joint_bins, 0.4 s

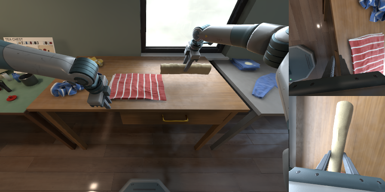R joints 106 29 -117 62 -78 64 -59, 843 -296 916, 31 0 -95, -95 0 -31, 47. L joints 113 43 -114 135 79 -73 2, 508 191 889, 28 0 -96, 96 0 28, 20. Torso joints 602. Base. Head 0 45. Camera 138 0 1329, 70 0 -71, 0 -100 0

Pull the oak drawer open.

128 128 128 128 128 128 128 74 128 128 128 128 128 128 128 39 128 116 121 128 128 128
